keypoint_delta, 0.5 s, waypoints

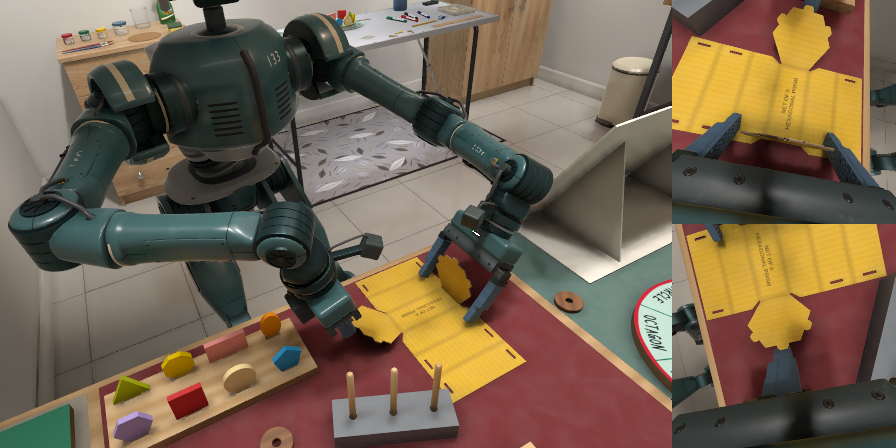R -19 515 437, 28 95 15, 46 0 -89, 0. L 146 537 520, -52 81 -27, -46 0 89, 105. Base. Camera 554, -4 60 80, 100 6 0

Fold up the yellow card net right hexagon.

R502500500547476524547476524 L499507500498501504502502496 B500500500
